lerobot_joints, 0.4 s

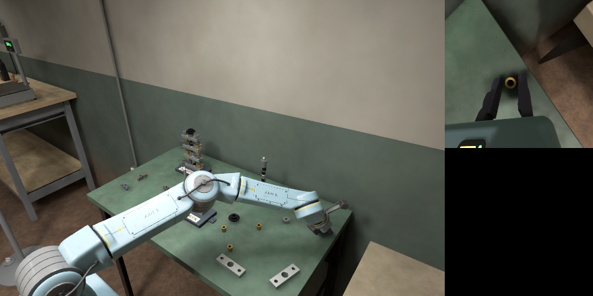R joints 7 83 -61 52 -77 -50 -29, 778 -357 18, 53 -24 -81, -42 -91 -1, 28. Torso joints 492. Base. Camera -26 -592 767, 67 58 -47, 63 -77 -5
{"j1.pos": 6.8, "j2.pos": 82.6, "j3.pos": -60.6, "j4.pos": 52.0, "j5.pos": -77.3, "j6.pos": -49.8, "j7.pos": -28.9, "grip.pos": 39, "t1.pos": 491.5, "forward.pos": 0.0, "left.pos": 0.0, "turn_left.pos": 0.0}

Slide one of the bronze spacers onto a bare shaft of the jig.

{"j1.pos": 6.9, "j2.pos": 82.6, "j3.pos": -60.6, "j4.pos": 51.9, "j5.pos": -77.2, "j6.pos": -49.7, "j7.pos": -29.0, "grip.pos": 0, "t1.pos": 491.6, "forward.pos": -0.2, "left.pos": 0.0, "turn_left.pos": 0.0}
